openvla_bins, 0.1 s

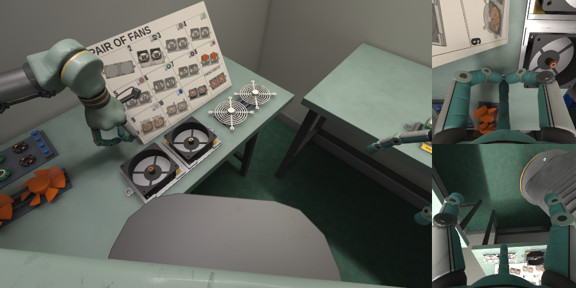R 377 61 382, 0 57 82, -99 13 -9, 142, tips 0 -82 147, 71 41 147, -71 41 147. L -269 -13 583, 0 57 82, 97 20 -13, 7, tips 0 11 132, 11 -6 132, -10 -6 132. Base. Camera 542, 0 -58 -82

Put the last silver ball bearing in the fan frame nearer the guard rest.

128 128 128 128 128 128 255 128 128 128 128 128 128 128 128 128 146 125 130 128 128 128 0 128 128 128 128 128 128 128 128 128 128 128 128
